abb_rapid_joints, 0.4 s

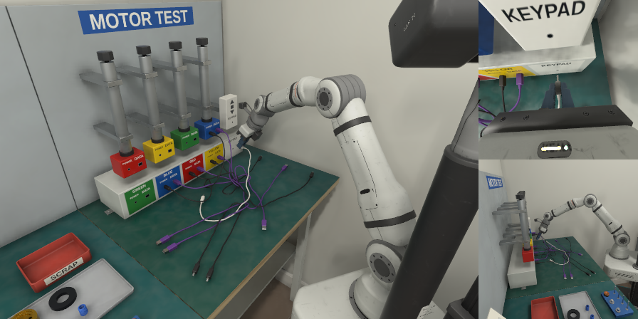R joints -8 36 81 21 37 -39, 763 150 77, 43 28 -86, 54 -84 0, 11. Torso joints 329. Base. Camera -269 484 616, 83 -26 -49, -30 -95 0
MoveAbsJ [-8.2,35.8,80.7,21.1,36.7,-38.6], vmax, fine, tool0;
g_MoveTo 10.6;
Set_torso [328.6];
Set_base [0.0,0.0,0.0];

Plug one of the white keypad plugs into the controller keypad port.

MoveAbsJ [-8.5,38.1,80.5,21.9,34.6,-39.5], vmax, fine, tool0;
g_MoveTo 0.0;
Set_base [0.2,0.0,0.0];
